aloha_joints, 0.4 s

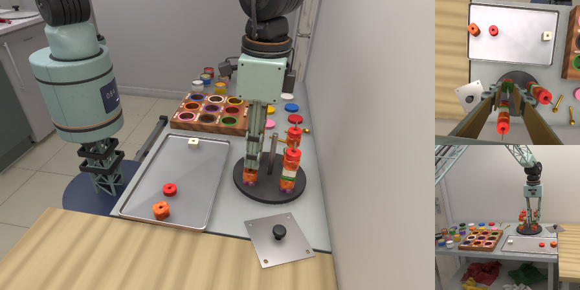R joints 32 46 88 0 46 -28, 763 -462 966, 0 0 -100, 8 100 0, 32. Torso joints 153. Camera 768 -981 1365, -14 79 -59, 98 18 1
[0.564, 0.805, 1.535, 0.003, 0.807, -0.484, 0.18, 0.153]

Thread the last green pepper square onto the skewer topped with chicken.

[0.564, 0.827, 1.551, 0.004, 0.764, -0.485, 0.17, 0.153]
